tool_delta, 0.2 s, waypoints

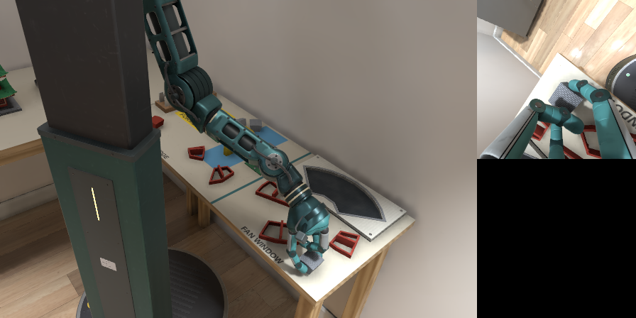R 223 716 587, 28 91 -29, -64 41 65, 46, tips 0 30 107, 28 16 158, -27 16 158. Base. Camera 759, 4 60 80, 100 -6 0

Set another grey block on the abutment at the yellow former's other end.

R495499472497500501485t500500500i486492496m514492496 B500500500
